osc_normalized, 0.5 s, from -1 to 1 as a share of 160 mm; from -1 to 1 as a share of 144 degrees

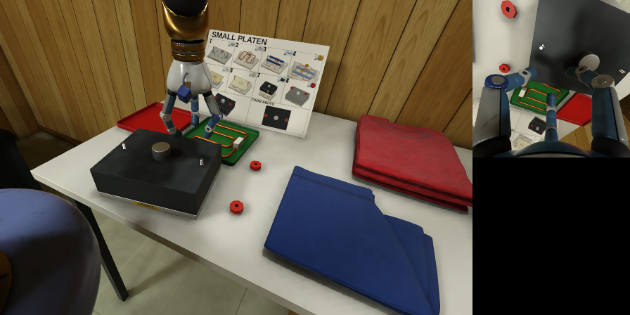R 495 -6 146, 2 -1 -100, 3 100 -1, 54, tips 0 -35 147, 30 17 147, -30 18 147. Camera 109 -271 416, 74 30 -60, 42 -90 7

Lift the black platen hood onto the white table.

[-0.267, 0.307, -0.119, 0.000, 0.001, 0.081, 0.23, 0.000, 0.000, 0.000, 0.000, 0.000, 0.000, 0.000, 0.000, 0.000]
